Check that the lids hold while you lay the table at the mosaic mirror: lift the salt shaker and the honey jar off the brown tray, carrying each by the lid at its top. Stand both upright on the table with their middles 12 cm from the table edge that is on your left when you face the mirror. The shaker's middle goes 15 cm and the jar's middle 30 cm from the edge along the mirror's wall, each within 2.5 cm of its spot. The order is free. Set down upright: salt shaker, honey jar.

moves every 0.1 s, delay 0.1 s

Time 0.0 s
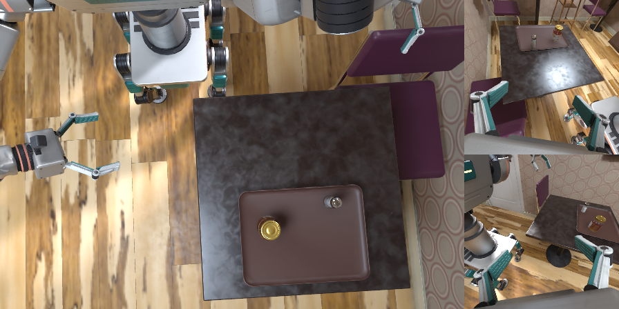C585 R417718280578556528547477415144e314730307 L590717344476573435406501535144e547644331

hold
R500496500e498494501 L500497501
R500489501499500500500e495482504 L500491501499500500500e498488508
R500479502e493467507 L500482502e495478513
R499470502498500500500e493457510 L500473502498500500500e492470516
R500464502e495452510 L500466502e489466516
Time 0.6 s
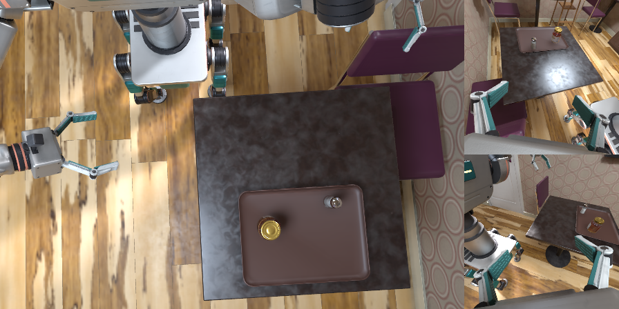C585 R417712280578556527547476415144e313721309 L590712345476572434406501535144e546638335

R500467500e497455511 L500468500e490469513
R500471500e499459511 L500471500e491471510
R500474500e499462511 L500474500e493474508
R500475500e500464510 L500474500e493474507
R500476499e500465509 L500474499e493475506
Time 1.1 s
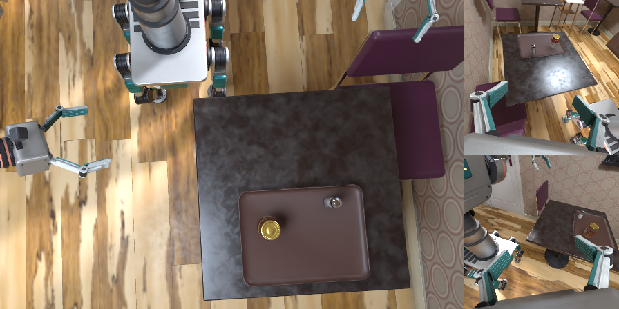C585 R417700281578556527547475415144e312704313 L590700345476571434406502535144e542626339

R500478499e501467509 L500476499e494476504
R500477499e501466508 L500475499501500500500e494475504
R500477499501500500500e501466507 L500475499e495475504
R500477499e501467506 L500476499e495475503
R500479498e500468506 L500477498501500500500e496476502
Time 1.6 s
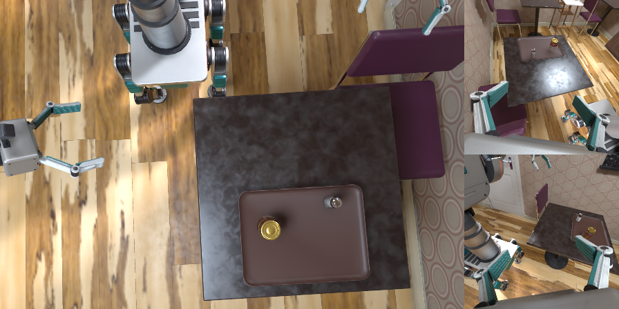C585 R417690280578556528547476415144e313690316 L590690344476572435406501535144e540616341

R500483498e500471506 L500481498e498477501
R500489499501500500500e499478505 L500488499501500500500e499483499
hold
hold
R500500499
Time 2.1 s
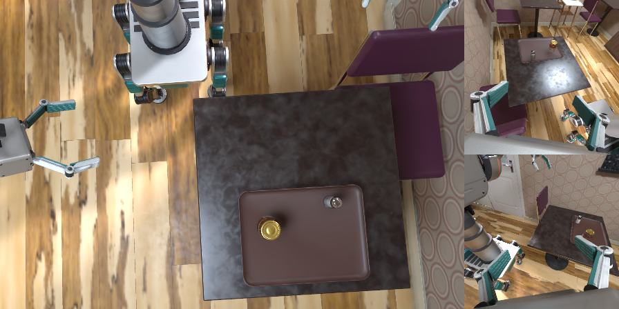C585 R417686280578555528547477415144e313682318 L590685344476573435406501535144e540610341

hold
hold
hold
L503502483501499499497
R500500500 L506505466503497499494
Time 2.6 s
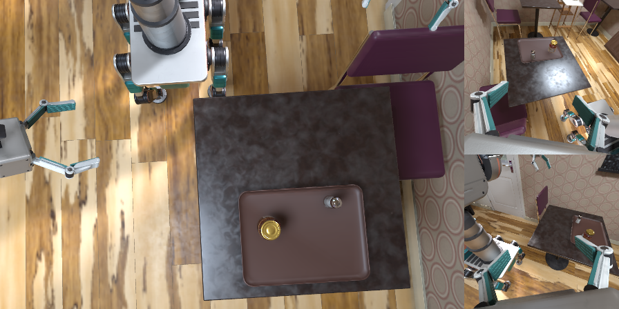C585 R417686280578556528547477415144e312682318 L590685343477573435406501535144e540610341

L508508448504496499500
L508510437505495499495
L508512433505495499500
L506513431505495499497
L505514431505495499500e474551468
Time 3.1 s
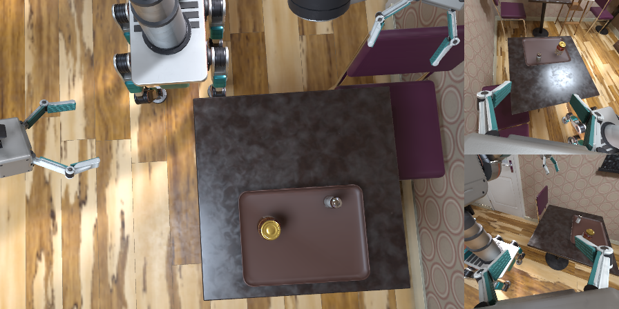C585 R417686280578556528547477415144e312682318 L594689320481578440404500529131e530628324

L503515430504495499497e474553472
L501515431504494499500e474554476
L499516431504494498497e476552480
L496517431504494498500e478552484
L493518431504495498497
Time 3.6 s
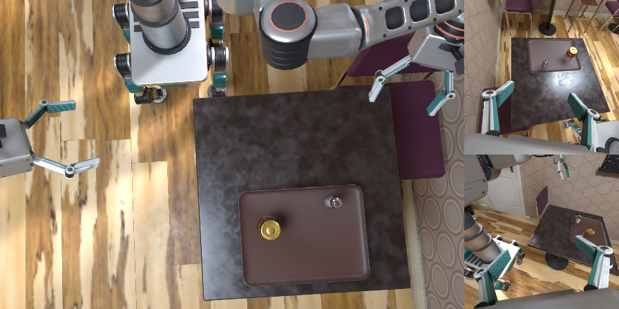C585 R417686280578556528547477415144e312682318 L594695291487582445403499523125e520649315

L490520433504494498500
L487521433504494499497
L483523434504494499500
L479524436504495499497
L475526439504495498500
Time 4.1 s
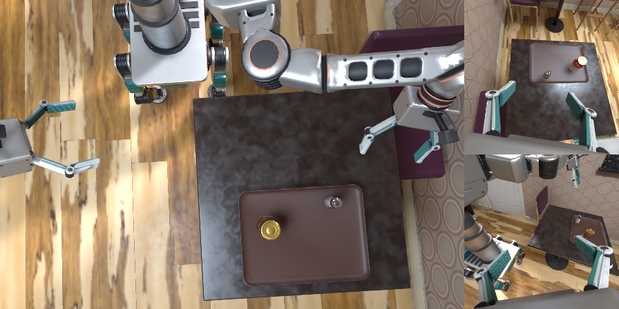C585 R417686280578556528547477415144e312682318 L589704264492587451401499515116e515671312

L471526441504495498497
L466528444
L462528447501497499497
L458529452
L457527458
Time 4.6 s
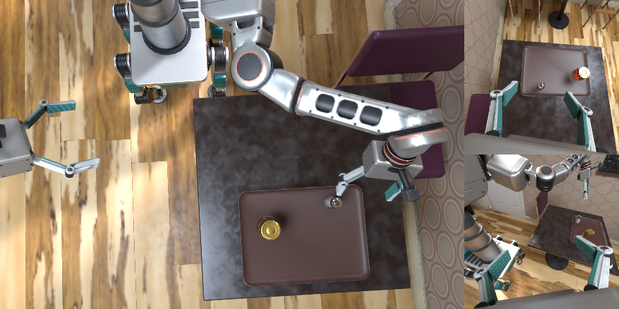C585 R417686280578556528547477415144e312682318 L575715242495589455401499511110e510682313

L468520471e485519503
L482510484e499524505
L495503494e511528507
Le517528508
Le520527509
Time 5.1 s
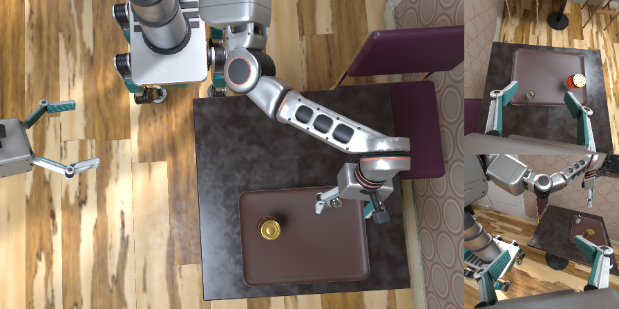C585 R417686280578556528547477415144e312682318 L567720235496589454400500510110e509691315

Le523526510
Le524524511
L499501499500500501497e524522513
L485509492e513520510
L468519483500500500494e501522510
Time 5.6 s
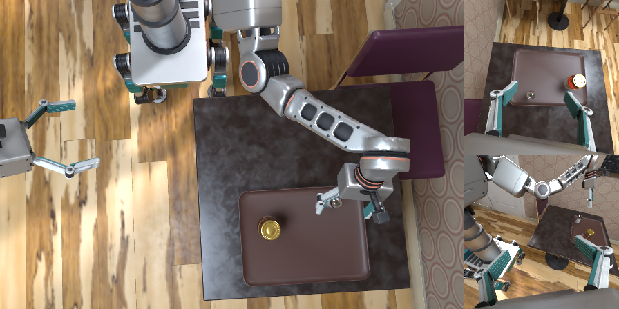C585 R417686280578556528547477415144e312682318 L567721234496589454400500509109e518700319

L452528477e488523509
L445531476e480523508
L441532479e475522508
L440531483e471521508
L443528487e473520509
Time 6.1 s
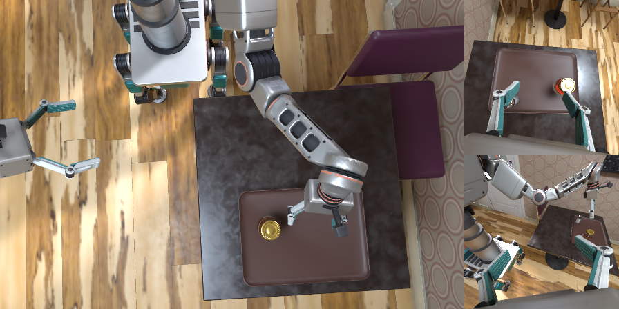C585 R417686280578556528547477415144e313682318 L543734225496589455400501509104e510709322

L448526491e473518509
L455522494e479516509
L462518496e482513508
L474512498
hold
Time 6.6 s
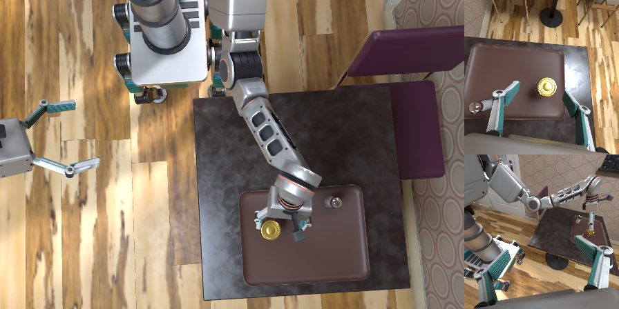C585 R417686280578556528547477415144e312682318 L528741223497589454400501509104e502715325

L494503500
hold
hold
hold
L499510497
